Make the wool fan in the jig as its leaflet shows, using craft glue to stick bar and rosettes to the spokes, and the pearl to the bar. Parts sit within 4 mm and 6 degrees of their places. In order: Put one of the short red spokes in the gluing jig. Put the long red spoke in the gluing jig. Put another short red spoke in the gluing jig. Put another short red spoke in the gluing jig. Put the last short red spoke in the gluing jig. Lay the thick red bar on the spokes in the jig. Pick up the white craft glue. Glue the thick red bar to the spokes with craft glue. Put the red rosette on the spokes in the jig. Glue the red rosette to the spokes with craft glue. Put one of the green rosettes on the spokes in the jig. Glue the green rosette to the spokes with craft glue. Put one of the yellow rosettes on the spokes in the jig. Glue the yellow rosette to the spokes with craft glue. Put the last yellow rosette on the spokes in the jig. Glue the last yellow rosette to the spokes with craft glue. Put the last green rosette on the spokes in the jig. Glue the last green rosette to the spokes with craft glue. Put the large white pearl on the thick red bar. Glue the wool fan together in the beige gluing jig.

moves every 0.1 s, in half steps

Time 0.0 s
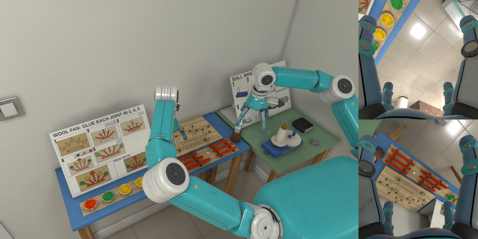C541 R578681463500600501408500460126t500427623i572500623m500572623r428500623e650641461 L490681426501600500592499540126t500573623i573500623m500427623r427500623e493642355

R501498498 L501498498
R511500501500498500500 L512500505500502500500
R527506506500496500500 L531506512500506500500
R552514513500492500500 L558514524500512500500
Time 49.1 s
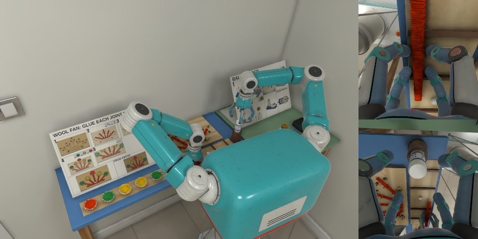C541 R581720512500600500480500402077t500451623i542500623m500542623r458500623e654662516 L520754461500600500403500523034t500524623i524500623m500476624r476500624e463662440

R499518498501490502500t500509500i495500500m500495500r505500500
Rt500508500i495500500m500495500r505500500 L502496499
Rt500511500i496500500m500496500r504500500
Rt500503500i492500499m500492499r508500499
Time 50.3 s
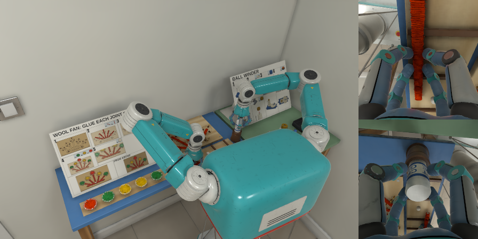C541 R582732513500600499483500401039t500472623i525500623m500525623r475500623e653668518 L520754461500600500403500523022t500517624i518500624m500482624r483500624e463662440

Rt500505500i495500500m500495500r505500500
R499500498t500505500i495500500m500495500r505500500 L499496498i497500499m500504498
Rt500505500i495500500m500495500r505500500 L499488498e503488497
Rt500505500i499500500m500499500r501500500 L491476497
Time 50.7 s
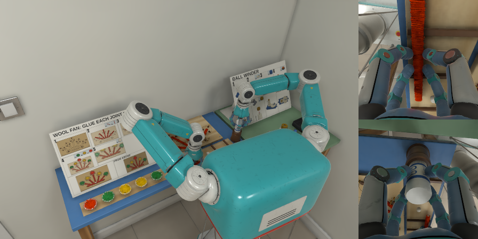C541 R582733513500600500483500401030t500478623i521500624m500521624r479500624e653669519 L520753461500600500403500523021t500517623i518500623m500482623r482500623e463661440

Rt500505500 L458454494500502500500
R501496498t500503498i493500497m500493497r507500497 L423444488500504500500
R501486498t500507496i486500494m500485494r514500494 L408468486500504500500
R501474498t500511494i481500491m500480490r520500491 L417498488
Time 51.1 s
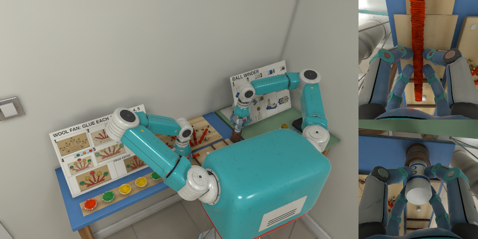C541 R582731512500600500483500401027t500480623i520500623m500520623r480500623e653668518 L504745459501600500403501525021t500517623i518500623m500482623r482500623e453657425

R500454500m500481491r518500491e503472491 L452506494
R500438500 L484500496
R501428498m500482492
R494432495501500502500r517500492
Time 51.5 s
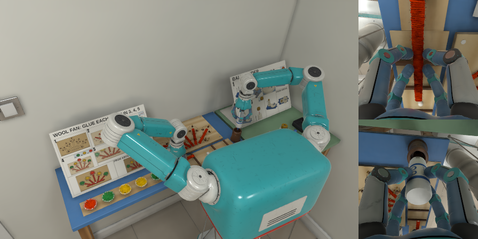C541 R581719513500600500483500402026t500480623i520500623m500520623r480500623e653662516 L500746459500600500403500525021t500517623i518500623m500482623r482500623e449659419

R471450488500500506500
R443476478499500511500
R411498469496500516500
R392512462498500520500e421508507
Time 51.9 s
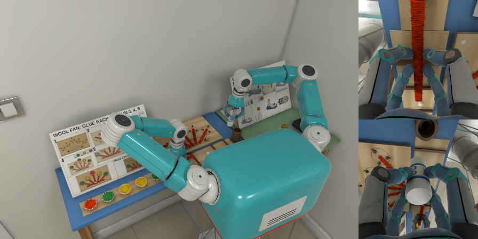C541 R570715509493600499483497402026t500480623i520500623m500520623r480500623e645661517 L500746459500600500403500525021t500517623i518500623m500482623r482500623e449659420

R385522458497500524500e420514505
R385530458497500524500e420522504
R388534461497500524500e418528500
R388536461497500524500e422532497
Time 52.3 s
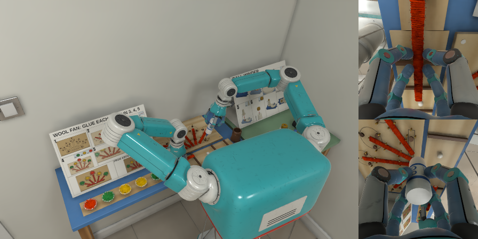C541 R541722499474597496484492402026t500480623i520500623m500520623r480500623e627665517 L500746459500600500403500525021t500517623i518500623m500482623r482500623e449659420

R395536463497500524500e427534493
R409536467498500521500
R436536474498500515500
R461528483499502511500
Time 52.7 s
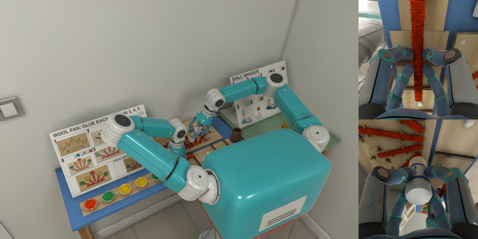C541 R523730493462592494486488402026t500480623i520500623m500520623r480500623e613672516 L500746459500600500403500525021t500517623i518500623m500482623r482500623e449659420

R483516491
hold
R502498499501500502500
hold
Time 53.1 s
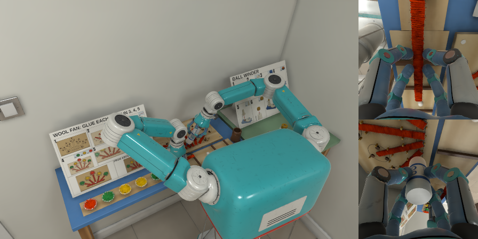C541 R522732493460592494485488402026t500480623i520500623m500520623r480500623e612674516 L500746459500600500403500525021t500517623i518500623m500482623r482500623e449659420

hold
R502508499
R502518501
R502514499
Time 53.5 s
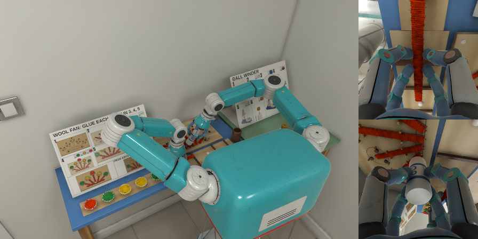C541 R522735493460592494485488402026t500480623i520500623m500520623r480500623e612675516 L500746459500600500403500525021t500517623i518500623m500482623r482500623e449659420

R500502500
R499490498
R504482501
R522484510i483501492m500482491r517501492
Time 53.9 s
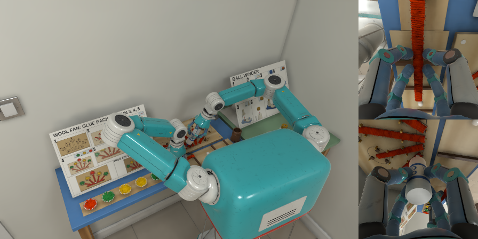C541 R523733493460592494485488402026t500480623i520500623m500520623r480500623e612675516 L500746459500600500403500525021t500517623i518500623m500482623r482500623e449659420

R536492521i483501492r517501492
R527504515500498500500i483501492r517501492
R509512503i483501492r517501492
R501510498i483501492r517501492
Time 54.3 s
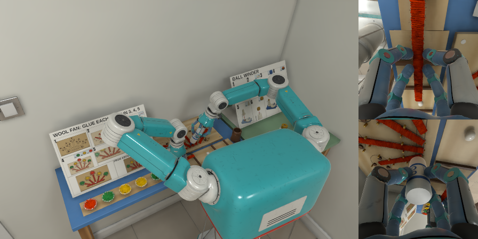C541 R527735496460592494486488402026t500480623i520500623m500520623r480500623e618676518 L500746459500600500403500525021t500517623i518500623m500482623r482500623e449659420

Ri483501492r517501492
R502490499i483502492r517502492e501486498
R502482501i483502492r517502492e506484498 Li496501498m500503499r503501499
R517482507i483502492r517502492
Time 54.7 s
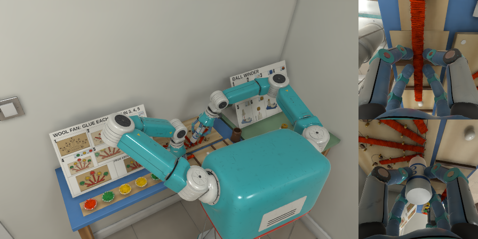C541 R528733496460592494486488402026t500480623i520500623m500520623r480500623e618674518 L500746459500600500403500525022t500517623i518500623m500482623r482500623e449659420

R529492514i483502492r517502492
R525504513i483502492r517502492
R509514503i483502492r517502492
Ri483502492r517502492
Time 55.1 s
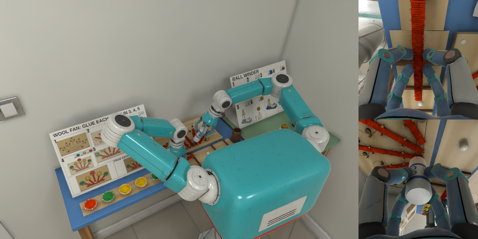C541 R532735498460592494486488402026t500480623i520500623m500520623r480500623e622675519 L500746459500600500403500525022t500517623i518500623m500482623r482500623e449659419

Ri483502492r517502492
R502490499i483502492r517502492
R504482501i483502492r517502492
R517484507i483502492r517502492
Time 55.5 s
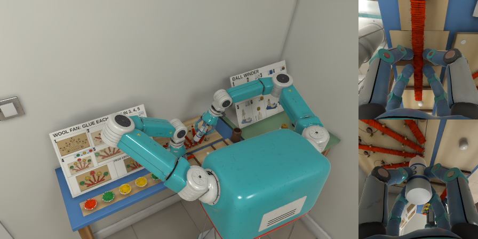C541 R532733499460592494486488402026t500480623i520500623m500520623r480500623e623675519 L500746459500600500403500525022t500517623i518500623m500482623r482500623e449659419

R530492516i483502492r517502492
R524504511i483502492r517502492
R509512503i483502492r517502492
R500510500i483502492r517502492
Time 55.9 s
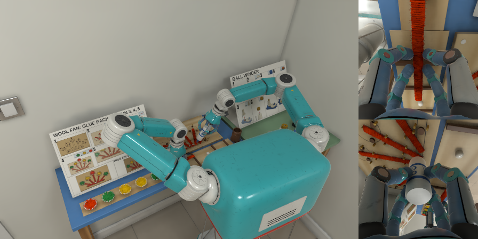C541 R536735501460592494486488402026t500480623i520500623m500520623r480500623e627675520 L500746459500600500403500525022t500517623i518500623m500482623r482500623e449659420

Ri483502492r517502492
R501490498i483502492r517502492 Li497501499r503501499
R504482499i483502492r517502492
R520484511i482502492r517502492
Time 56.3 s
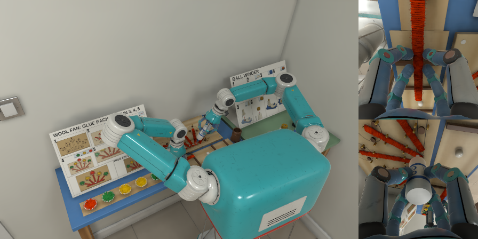C541 R537733501460592494486488402026t500480623i520500623m500520623r480500623e627675520 L500746459500600500403500525022t500517623i518500623m500482623r482500623e449659420

R535492519i482502492r517502492
R529504514i483502492r517502492e530496503
R510512505i483502492r517502492e509500502
R499510498i483502492r517502492e501508502
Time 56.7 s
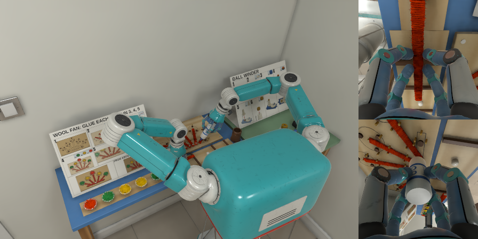C541 R541735504460592494486488402026t500480623i520500623m500520623r480500623e633675521 L500746459500600500403500525022t500517623i518500623m500482623r482500623e449659420

R499502498i483502492r517502492e498504501
R501484498i483502492r517502492
R501470498i483502492r517502492
R501478498i483502492r517502492
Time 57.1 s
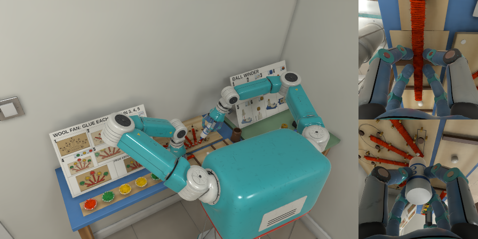C541 R541731504460592494486488402026t500480623i520500623m500520623r480500623e633674521 L500746459500600500403500525022t500517623i518500623m500482623r482500623e449659420

Ri483502492r517502493
Ri483502492r517502493
Ri483503492r517503492
R502494499i483503492r517503492 L502498501
